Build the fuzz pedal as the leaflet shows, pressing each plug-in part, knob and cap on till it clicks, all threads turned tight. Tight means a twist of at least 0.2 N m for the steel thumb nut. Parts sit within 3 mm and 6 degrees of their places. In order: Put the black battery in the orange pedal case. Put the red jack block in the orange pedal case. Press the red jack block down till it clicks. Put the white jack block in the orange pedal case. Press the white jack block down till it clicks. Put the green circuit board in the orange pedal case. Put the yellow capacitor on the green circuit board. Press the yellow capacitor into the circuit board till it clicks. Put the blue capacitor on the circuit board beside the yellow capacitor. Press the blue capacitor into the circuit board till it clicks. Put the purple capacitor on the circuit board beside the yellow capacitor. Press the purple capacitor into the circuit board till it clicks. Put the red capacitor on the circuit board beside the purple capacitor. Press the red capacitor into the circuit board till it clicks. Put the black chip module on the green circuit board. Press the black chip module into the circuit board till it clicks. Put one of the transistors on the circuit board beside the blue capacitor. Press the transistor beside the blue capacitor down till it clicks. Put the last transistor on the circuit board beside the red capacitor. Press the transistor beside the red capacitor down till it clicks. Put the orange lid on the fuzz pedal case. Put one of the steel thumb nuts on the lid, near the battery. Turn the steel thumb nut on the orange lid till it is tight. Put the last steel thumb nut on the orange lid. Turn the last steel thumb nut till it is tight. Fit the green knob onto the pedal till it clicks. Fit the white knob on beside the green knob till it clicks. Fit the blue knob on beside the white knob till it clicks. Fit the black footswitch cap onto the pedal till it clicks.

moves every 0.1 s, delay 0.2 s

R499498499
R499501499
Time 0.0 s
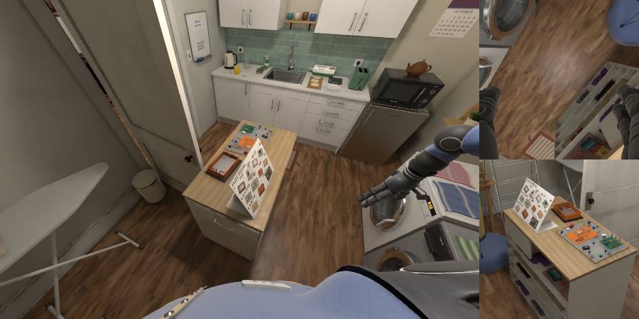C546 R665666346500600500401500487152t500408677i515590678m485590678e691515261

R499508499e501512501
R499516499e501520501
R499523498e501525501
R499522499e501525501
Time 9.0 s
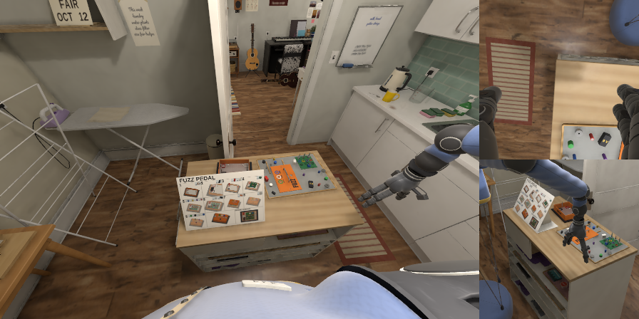C546 R665666346500600500401500487152t500408677i515590678m485590678e691516261

R498498499
R497499499500499501500
R497500499
R497500499501499501500e502506497
R496500499501498501500
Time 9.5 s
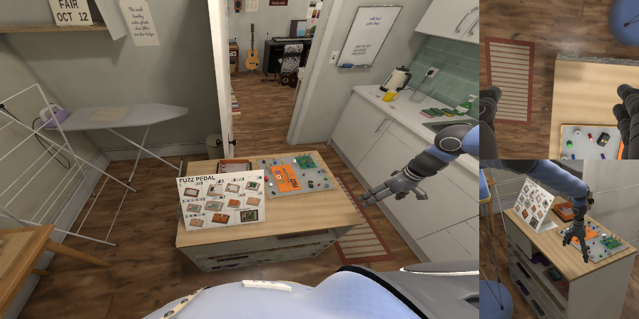C546 R664667346499600499401499486152t500408677i515590678m485590678e691516261

R496500499501498501500
R495501499500498502500e502507499
R495501500500497502500e503509497
R494501500501497502500e502509498
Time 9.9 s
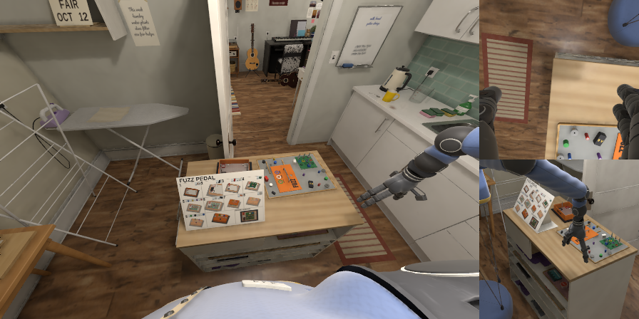C546 R663668346497600500401497484152t500408677i515590678m485590678e691517260

R494502499501497502500e502508498
R493502499501497502500e502509499
R492501501501497503500e502508499
R492502500501496503500e502509499
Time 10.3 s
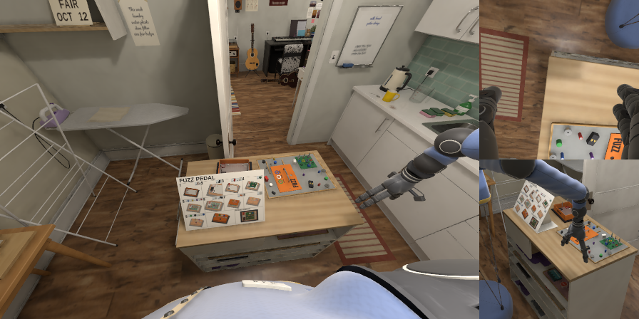C546 R661669346494600501402494479152t500408677i515590678m485590678e692519259

R492502501502496503500e502511498
R490502502502495503500e503512497
R489503502502495503500e503512497
R489503502502495504500e502512499
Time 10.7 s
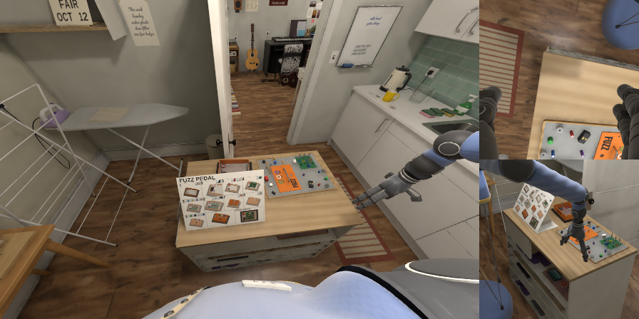C546 R658670347489599502404490473152t500408677i515590678m485590678e693523258

R489503502502495504500e502511498
R488503502502494504500e502511499
R486503503502494504500e502513501
R486503504502494504500e502513502
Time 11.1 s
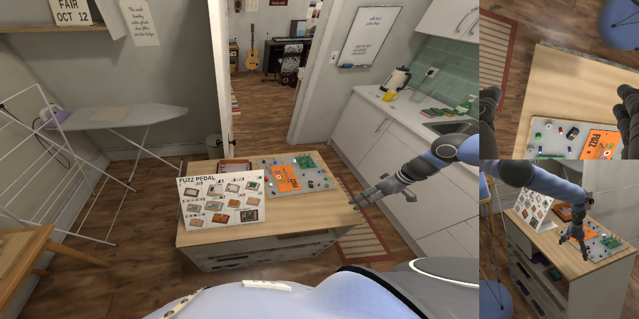C546 R652672349483598504408485464152t500408677i515590678m485590678e694528257

R486502504503493504500e502513499
R485502504503493504500e502513499
R484502505503493504500e501512503
R483502506503492504500e502513502
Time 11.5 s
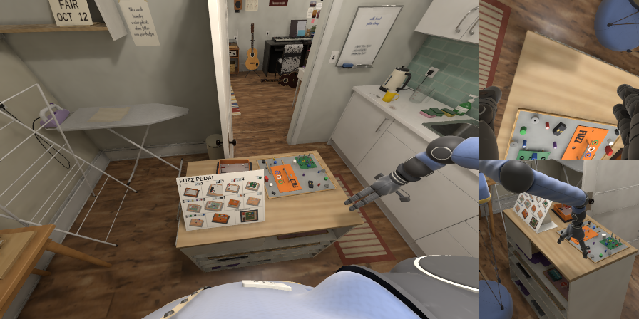C546 R647674350477597505412482455152t500408677i515590678m485590678e695532256

R483502506504492504500e501514502
R482501507504492504500e501513503
R481501506504492505500e500514504
R481501507504491505500e501513504
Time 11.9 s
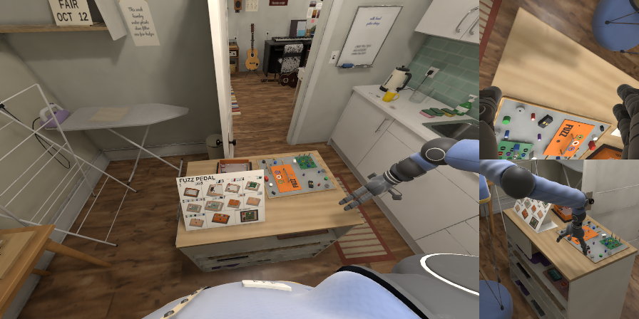C546 R639676354470595507421479443152t500408677i515590678m485590678e695539257

R482501507505491504500e499513506
R481500507505490503500e500512506
R480500507504490503500e501514507
R481500508504490503500e500513509
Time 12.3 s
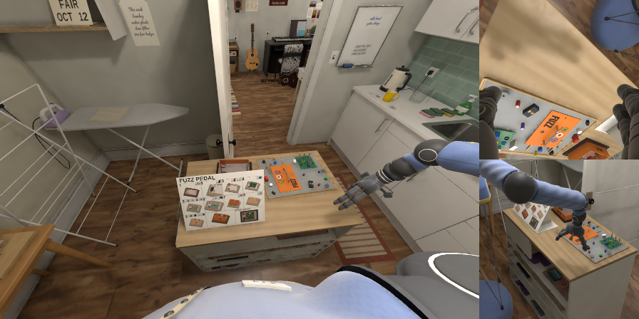C546 R632677357463593508429478433152t500408677i515590678m485590678e696543259

R481500508505489503500e500512509
R482500507505489502500e499512510
R483500506505489501500e499511510
R483500506504488500500
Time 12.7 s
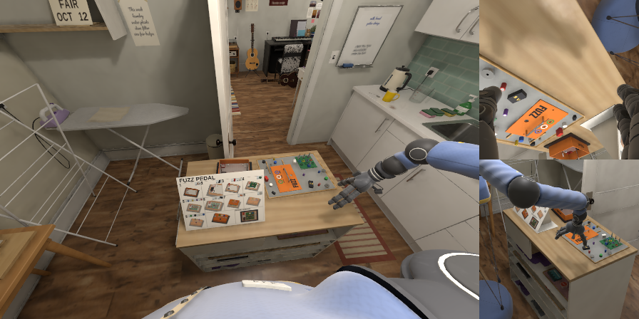C546 R623677361458590508444481419152t500408677i515590678m485590678e695549263

R483500505504487500500
R485500505504487500500
R485499506505486499500
R486499506505486498500
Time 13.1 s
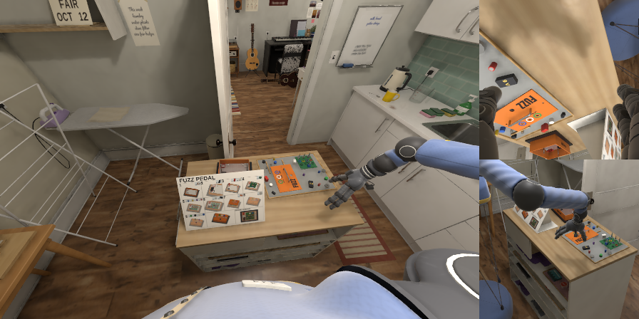C546 R616678364456590505461486409152t500408677i515590678m485590678e694553268

R486498506504486498500
R486497506504486498500
R487497507504486498500
R488496507504486498500
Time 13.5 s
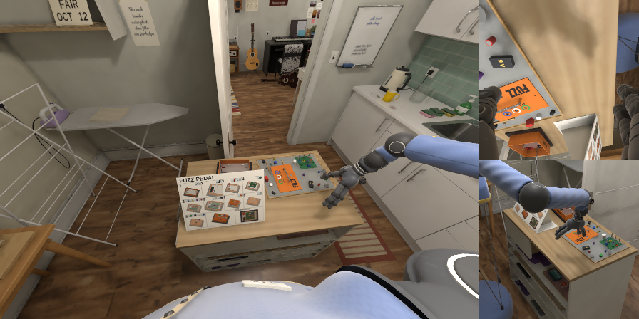C546 R611678367458591502481493402152t500408677i515590678m485590678e693558275

R489495507504486498500e496501518
R490495506504485497500
R490494508506483497500e495494522
R490494508505484497500e495491521
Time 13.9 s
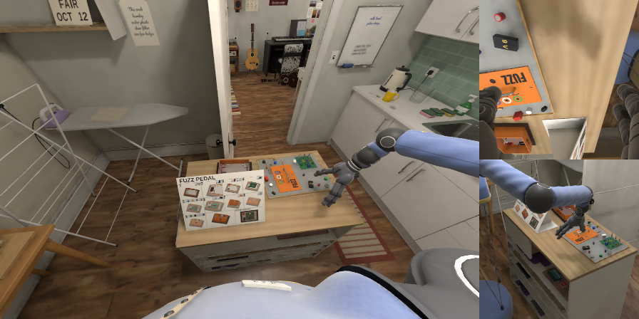C546 R606677370460592499502500400152t500408677i515590678m485590678e691560282

R491492508505484497500e494492522
R491489510505481496500e493491523
R492488511505481496500e492492524
R493488510505482495500e493492523
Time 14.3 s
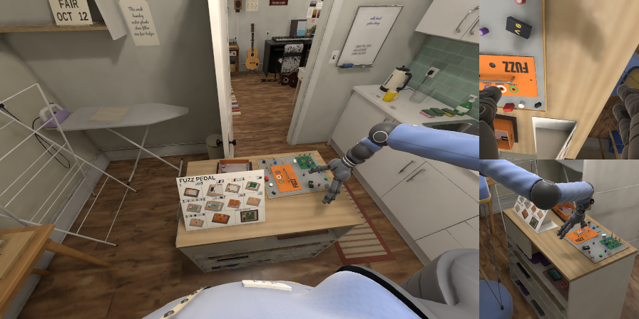C546 R604675372463593497519504402152t500408677i515590678m485590678e690558286

R495488509504485496500e493491518
R497490506503486496500e494494516
R498489506503486496500e493491515
R498489507503487496500e494490516
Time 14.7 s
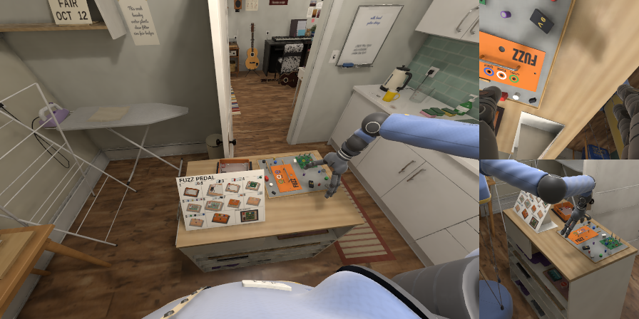C546 R602670377470595495545509411152t500408677i515590678m485590678e686553296

R499488508503487496500e495490515
R499488507503487496500e495491513
R500488506503488496500e493489512
R501487507503488496500e493490512
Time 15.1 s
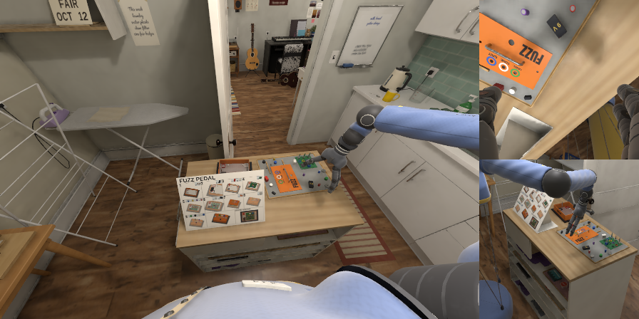C546 R602666381476597494563510423152t500408677i515590678m485590678e684549302

R502487507502488496500e494489512
R503487505502489495500e494487511
R503486506502490495500e495487510
R502486506502490496500e495489509
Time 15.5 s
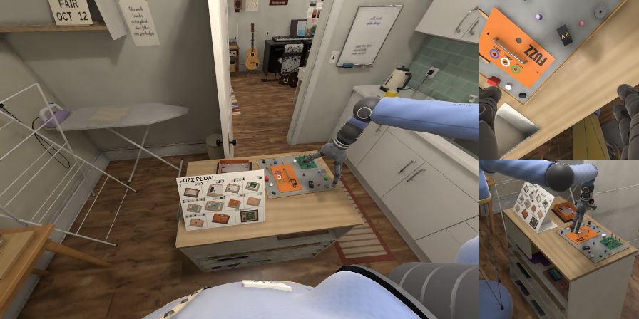C546 R604662384482598494575510434152t500408677i515590678m485590678e682545306

R503487505502490496500e494489508
R505487505502490495500e494489508
R505485505501491495500e494489509
R504486505501491496500e494486508
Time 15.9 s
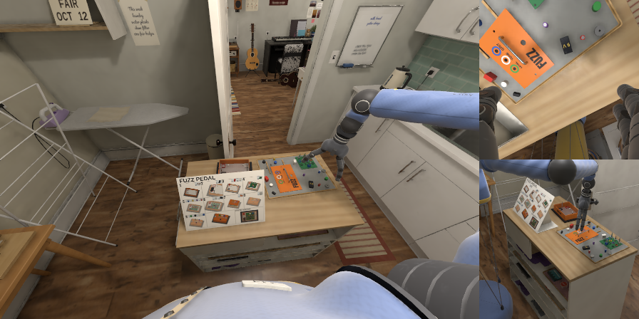C547 R606656387490599495585506448152t500408677i515590678m485590678e679538310

R504488504501491496500e495487506
R505487504501492496500e496490505
R505486504501493496500e496490505
R505488503501494496500e496489504
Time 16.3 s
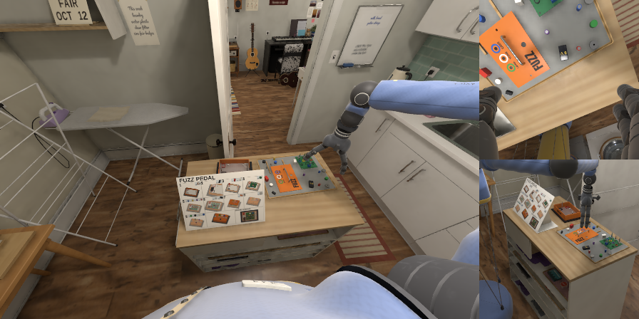C547 R609651389496600496592502460152t500408677i515590678m485590678e677533312

R504488502500494497500
R504488503500494497500
R504489503501494497500e496492504
R504490502501495497500e496490503
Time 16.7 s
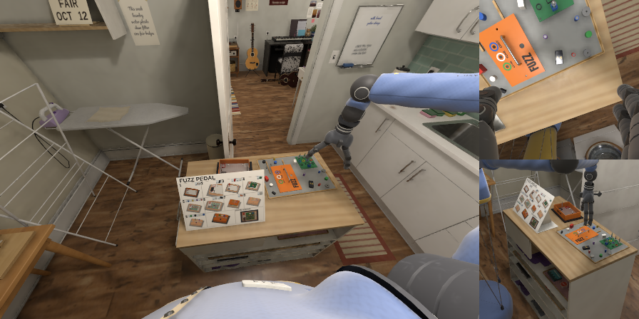C547 R611646391501600497595498469152t500408677i515590678m485590678e676528314

R503490501500496497500
R503491501500496497500
R503491501500496498500
R503492501500497498500e498496502
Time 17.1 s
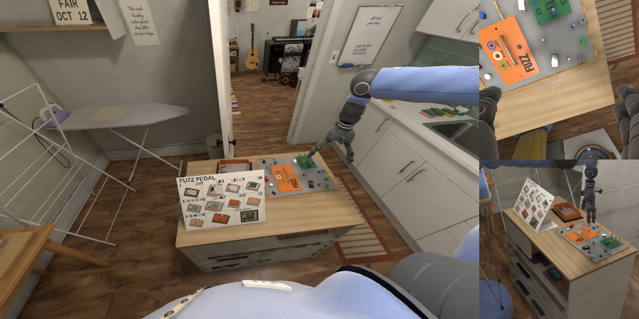C547 R613643392505600497597495475152t500408677i515590678m485590678e674525314

R502493500500498498500e498495502
R501494500500498498500e499496501
R501495500500498499500e499498501
R500496499e499499501
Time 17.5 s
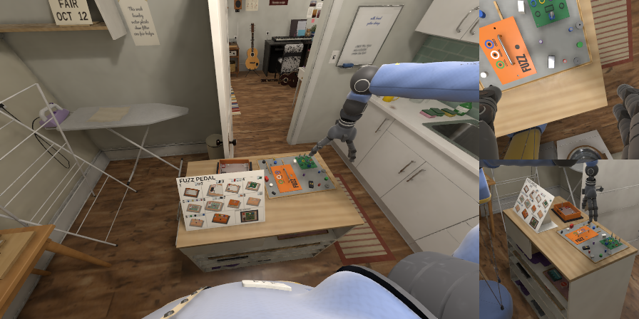C547 R615641393508600498598492479152t500408677i515590678m485590678e673523315

R500497499500499499500e500499500
hold
hold
hold
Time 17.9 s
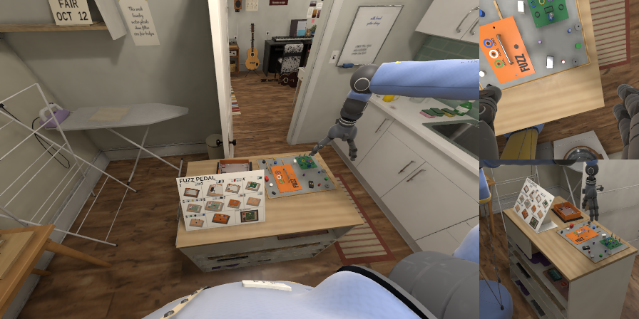C547 R615640394509600498598491481152t500408677i515590678m485590678e673522315

hold
hold
R498497498
R498496497
R498497498
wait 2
R499499499t500501500i500499500m500499500
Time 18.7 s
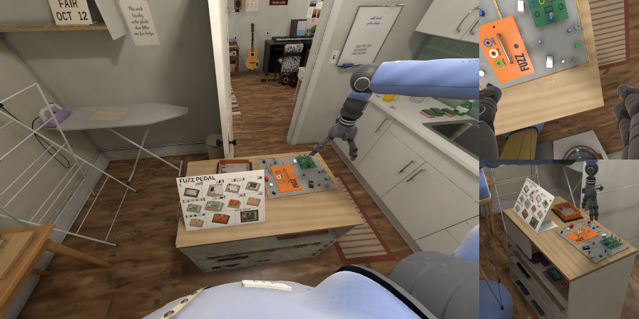C547 R615639393509600498598491481152t500408677i515590678m485590678e673521315

R499506499t500509500i500491500m500491500
R498513499t500512500i500488500m500488500
R498517500t500511500i500489500m500489500
R499517500501500500500t500508499i500490499m500490499
R499520500t500506500i500489500m500489500
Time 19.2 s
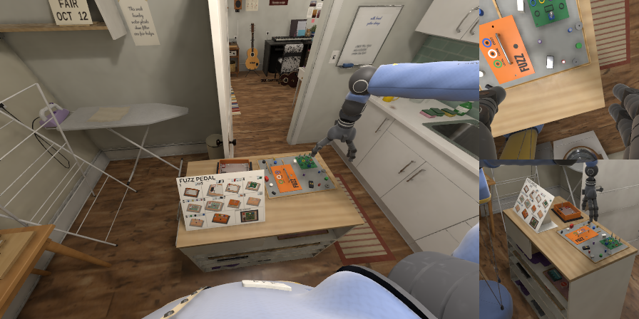C547 R615644393509600498598491481139t500418677i515580679m485580679e672523317

R498524500t500506500i500489500m500489500e497507507
R498525501t500506500i500488500m500488500e496509509
R498525500t500507500i500489500m500489500e499518507
R498525500t500508500i500489500m500489500e501523505
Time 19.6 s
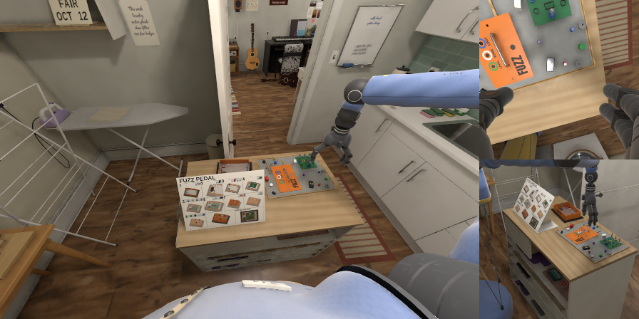C547 R615654394509600498598491481117t500427677i515567678m485567678e671526320

R499526500t500508500i500488500m500488500e500521505
R499525501t500509500i500489500m500489500e500519504
R498525501t500509500i500488500m500488500e500521504
R498525500t500509500i500488500m500488500e499520505
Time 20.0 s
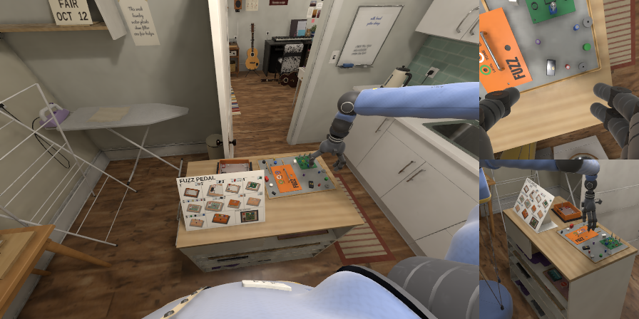C547 R614666395509600498598491481094t500436677i515553678m485553678e671535323

R498525500t500509500i500488500m500488500
R498525501t500509500i500488500m500488500e499518504
R499525501t500511500i500488500m500488500e499522504
R499525500t500512500i500489500m500489500e498520504
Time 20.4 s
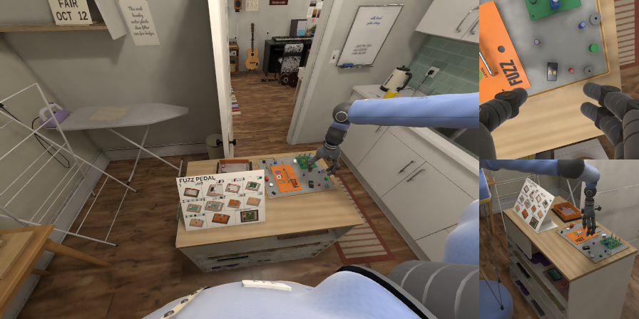C547 R614676396509600498598491481072t500446677i515540678m485540678e670540325

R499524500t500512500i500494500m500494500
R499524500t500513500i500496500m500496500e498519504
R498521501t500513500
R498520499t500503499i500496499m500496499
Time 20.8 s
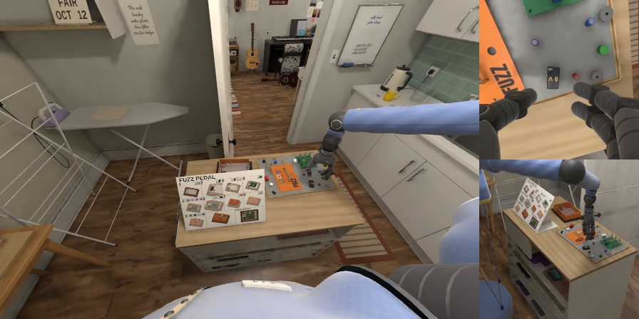C547 R614688396509600498598491481044t500461677i515527678m485527678e668548328

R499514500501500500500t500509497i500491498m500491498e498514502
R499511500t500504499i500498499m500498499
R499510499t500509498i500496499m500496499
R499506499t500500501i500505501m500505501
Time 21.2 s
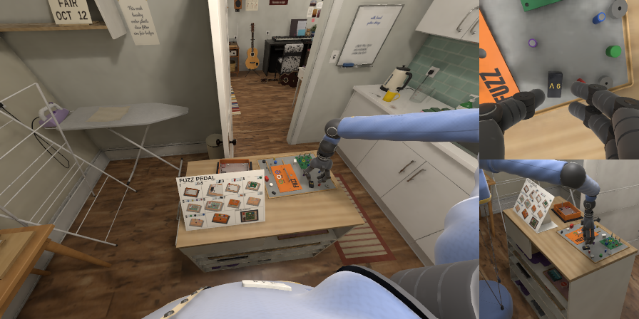C547 R614696397509600498598491481031t500470676i515523678m485523678e667553329

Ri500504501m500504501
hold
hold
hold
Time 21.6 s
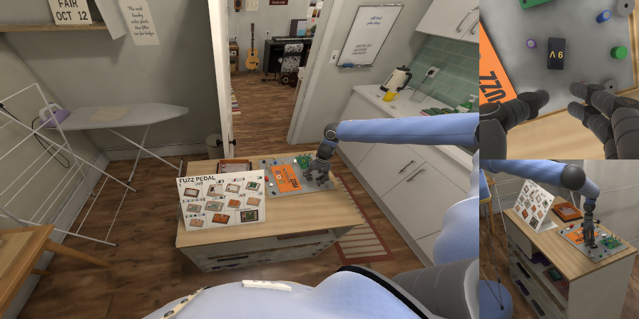C547 R614700397508600499598491481028t500474676i515524678m485524678e667555329

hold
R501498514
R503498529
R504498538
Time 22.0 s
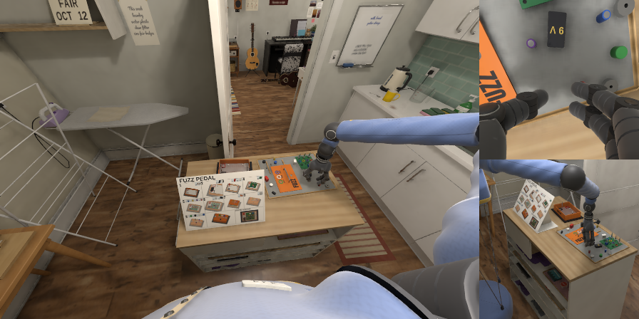C547 R614700398508600499598492481029t500474676i515525678m485525678e666555331

R505497541
R505496535
R503496526e485501516
R501497513e490499510
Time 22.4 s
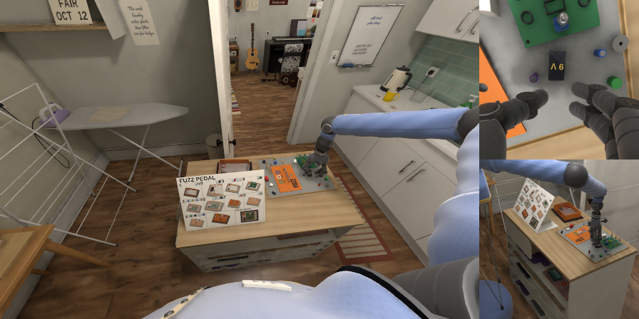C547 R616700415508600498598492481029t500474676i515525678m485525678e658556339

hold
hold
hold
R499508499
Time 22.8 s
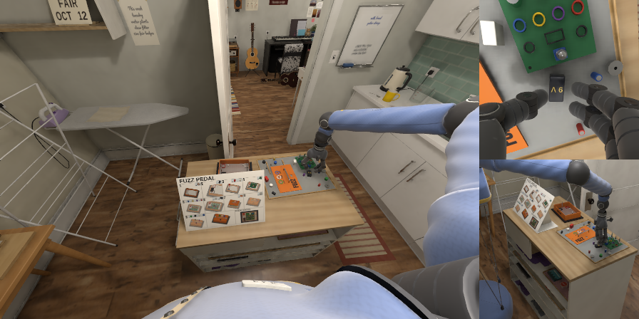C547 R617700420508600498598492481029t500474676i515525678m485525678e656556341

R499518499
R499520499
R499516499
R502508498
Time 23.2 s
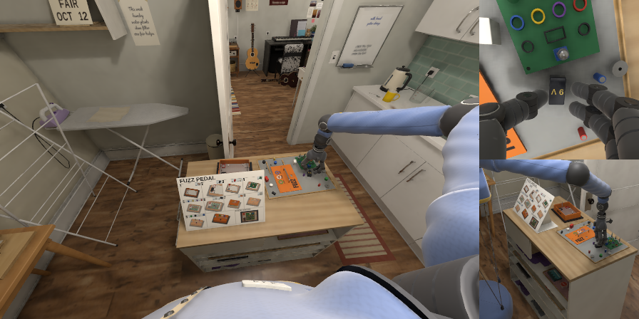C547 R617706420508600498598491481029t500474676i515525678m485525678e654559342

R505501497
R507498497
R506498497
R502498496
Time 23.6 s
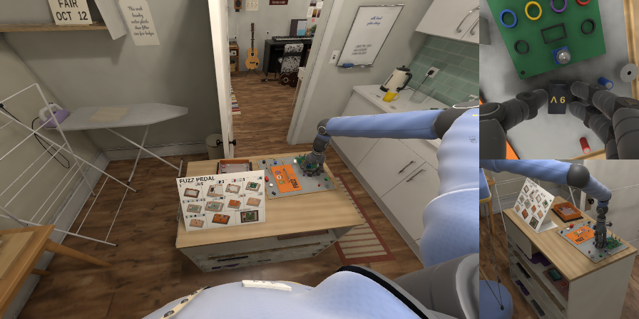C547 R618709419508600499598492481029t500473676i515525678m485525678e655560342

R498498494
hold
R499498498
hold
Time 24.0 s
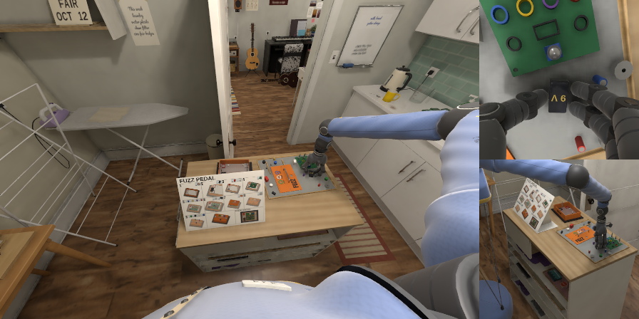C547 R619709418508600499598492481029t500473676i515525678m485525678e656560341

hold
Rt500506499i500495499m500495499
Rt500502500i500497500m500497500
Rt500505499i500495499m500495499
Rt500512496i500490497m500490497
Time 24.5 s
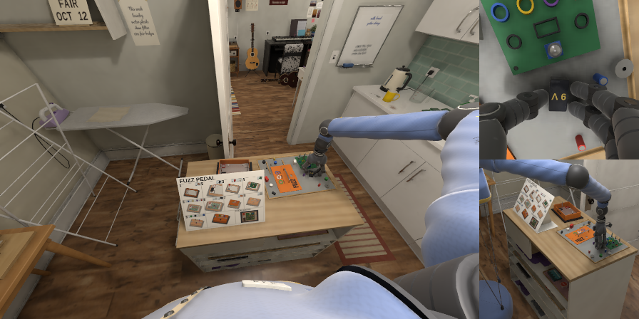C547 R619709418508600499598492481024t500476676i515523678m485523678e656560341

Rt500518493i500486495m500486495
Rt500516494i500488496m500488496
hold
Rt500514495
Rt500513495i500490497m500490497
Rt500512496
R497489499
R495474499t500511496i500491497m500491497
